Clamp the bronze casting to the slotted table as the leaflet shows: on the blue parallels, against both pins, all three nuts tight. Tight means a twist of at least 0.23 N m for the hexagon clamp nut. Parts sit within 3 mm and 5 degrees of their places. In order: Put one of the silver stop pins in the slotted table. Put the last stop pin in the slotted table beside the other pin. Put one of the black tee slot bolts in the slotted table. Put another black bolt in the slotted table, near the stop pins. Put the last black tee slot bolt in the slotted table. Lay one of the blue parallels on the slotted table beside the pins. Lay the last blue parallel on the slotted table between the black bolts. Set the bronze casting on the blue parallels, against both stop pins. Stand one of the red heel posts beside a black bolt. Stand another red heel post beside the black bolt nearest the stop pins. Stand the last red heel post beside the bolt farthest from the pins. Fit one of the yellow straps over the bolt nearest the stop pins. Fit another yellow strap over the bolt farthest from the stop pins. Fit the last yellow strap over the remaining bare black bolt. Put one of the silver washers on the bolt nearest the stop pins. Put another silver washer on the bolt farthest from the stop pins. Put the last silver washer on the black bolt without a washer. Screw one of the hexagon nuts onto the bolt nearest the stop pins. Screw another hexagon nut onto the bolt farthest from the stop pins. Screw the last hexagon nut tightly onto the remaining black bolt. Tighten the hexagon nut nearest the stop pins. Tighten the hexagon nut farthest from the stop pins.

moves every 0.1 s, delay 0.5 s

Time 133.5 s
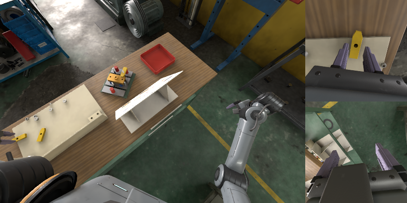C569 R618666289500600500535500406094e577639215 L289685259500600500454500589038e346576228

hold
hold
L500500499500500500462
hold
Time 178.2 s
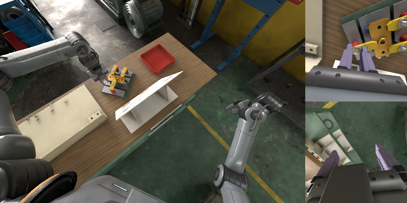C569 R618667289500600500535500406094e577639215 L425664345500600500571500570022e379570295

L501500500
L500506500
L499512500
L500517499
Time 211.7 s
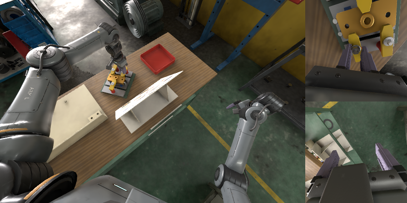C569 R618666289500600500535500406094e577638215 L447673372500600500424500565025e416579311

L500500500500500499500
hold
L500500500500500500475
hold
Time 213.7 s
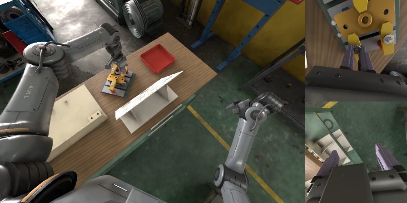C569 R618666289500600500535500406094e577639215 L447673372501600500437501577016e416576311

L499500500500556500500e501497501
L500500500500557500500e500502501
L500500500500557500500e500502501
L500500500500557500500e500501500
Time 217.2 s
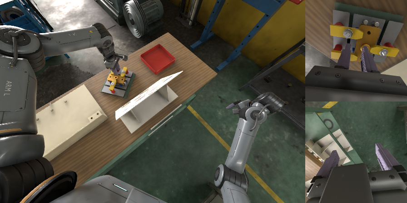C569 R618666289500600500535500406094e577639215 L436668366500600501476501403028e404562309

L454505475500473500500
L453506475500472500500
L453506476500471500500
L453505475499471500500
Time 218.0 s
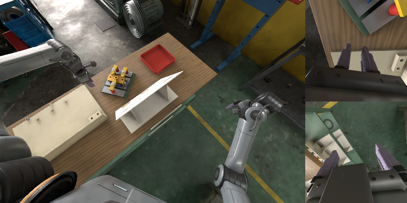C569 R618666289500600500535500406094e577639215 L397672346500600500545500411028e368568285

L453505476500469500500
L453505475500470500500e489505474
L453505475500471501500e491507474
L453505476500471501500
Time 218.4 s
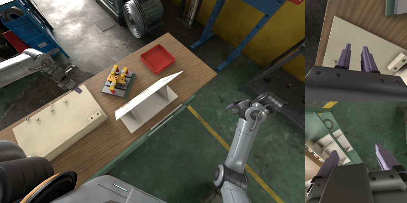C569 R618666289500600500535500406094e577639215 L373675333500600500584500445028e358570271

L453505476500471500500
L453506475500472500500
L453505475500474500500
L453505476500475500500
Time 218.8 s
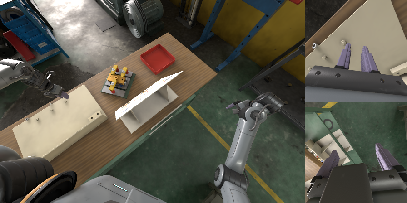C569 R618666289500600500535500406094e577639215 L352677323500600500599500490028e352571259

L453505476500475501500
L454505476500476501500e501496506
L453505476500478500500e504495514
L454505477500481500500e506499517
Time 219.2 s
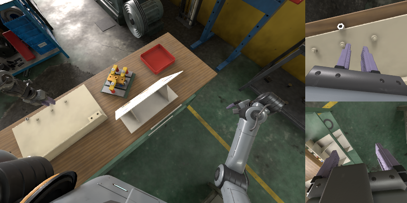C569 R618666289500600500535500406094e577639215 L331679312500600500594500534028e349572251

L457505479501483501500e505503515
L468503483500488501500
L480502489500493500500
L490502496
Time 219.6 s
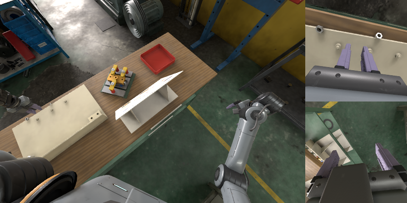C569 R618666289500600500535500406094e577639215 L310681301500600500574500567028e349572251

L497501498500499501500
hold
hold
L499505501
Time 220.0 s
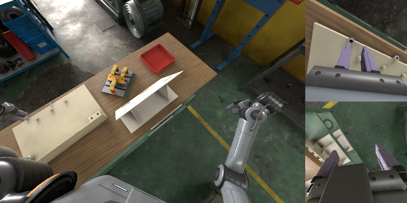C569 R618666289500600500535500406094e577638215 L293683292500600500556500583028e352573258

L499510501500499500500
L500514500
L500516500
L500514499
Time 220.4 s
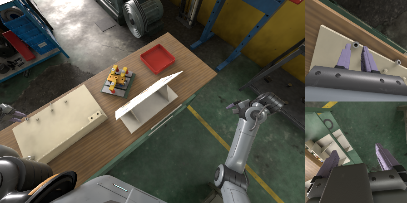C569 R618666289500600500535500406094e577639215 L290684290500600500553500585028e352573258

L501510499
hold
L500501501501500500500
hold
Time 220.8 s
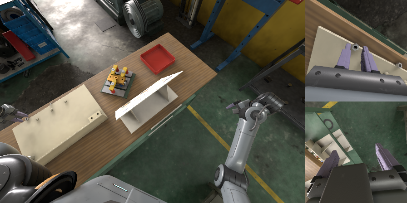C569 R618666289500600500535500406094e577639215 L289686291500600500552501585028e353575261

hold
L500500500500500500472
hold
hold
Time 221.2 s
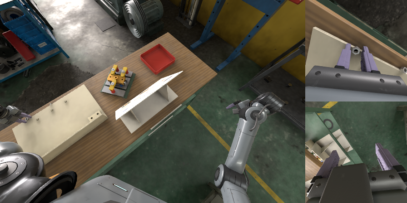C569 R618666289500600500535500406094e577639215 L290692290500600499552501585028e355581263

hold
hold
hold
hold
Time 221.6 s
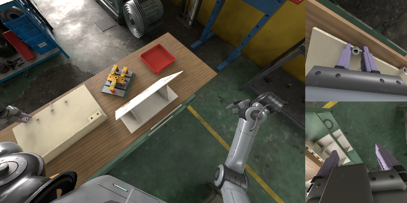C569 R618666289500600500535500406094e577639215 L289692290500600500552500586028e355581263

L500496502
L502492503500499500500
L503491503
L510492505500496500500
L520493510500492500500
L527494515499490499500
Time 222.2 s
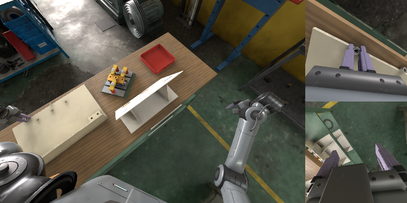C569 R618666289500600500535500406094e577639215 L290692290500600500552500585016e355581263

L533493519499487499500
L540492525500483500500e496490491
L543491527499480500500e498491495
L543491527499478500500
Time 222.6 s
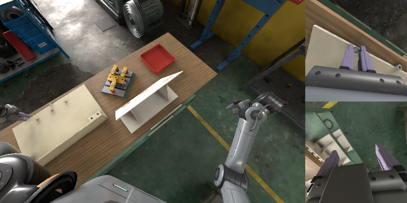C569 R618666289500600500535500406094e577639215 L291688292500600501549500587016e353575261

L544492528500476500500
L544492528500475499500
L544492528500475499500
L544492528500474500500
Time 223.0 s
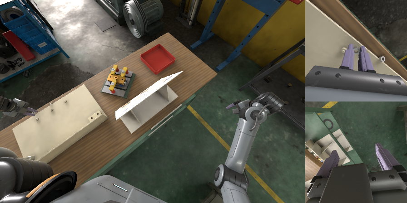C569 R618666289500600500535500406094e577638215 L306685300500600501530499595016e351571256

L544492527500472500500
L544492527500471499500
L544492527500471499500
L544492528500471500500
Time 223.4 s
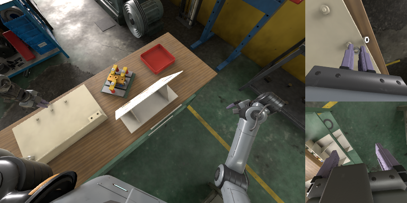C569 R618666289500600500535500406094e577638215 L325681312500600500495500600016e351569256

L544493528500471500500
L544493528500471500500
L544492527500471500500
L544492527500471499500e518500529
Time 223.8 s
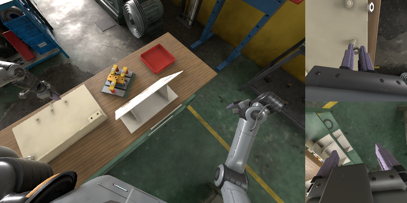C569 R618666289500600500535500406094e577639215 L345677325500600500454500589016e353570262

L544492527500472499500e520498528
L544492528500472500500
L543492527500473500500
L544492527500473500500
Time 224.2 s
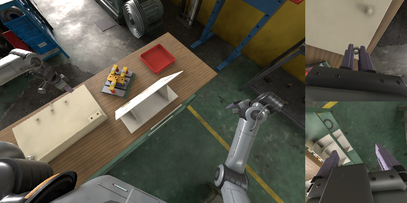C569 R618666289500600500535500406094e577639215 L362674335500600500424500565016e358571272

L544492527500474500500
L544492527500476500500
L544492527500477500500
L544492527500478500500
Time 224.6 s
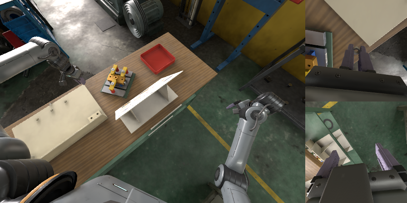C569 R622668291500600500535500407094e582641217 L388672351500600500402500521016e372573286

L543492527500480500500
L541493526500483500500
L533494521500487500500
L522496514501492500500
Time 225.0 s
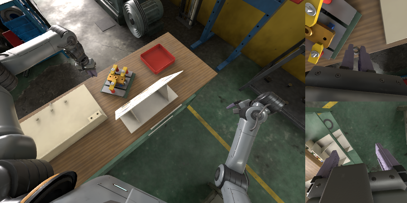C569 R622668291500600500535500407094e582641217 L408669363500600500402500482016e385574298

L510498507501496500500
L503499502
hold
hold
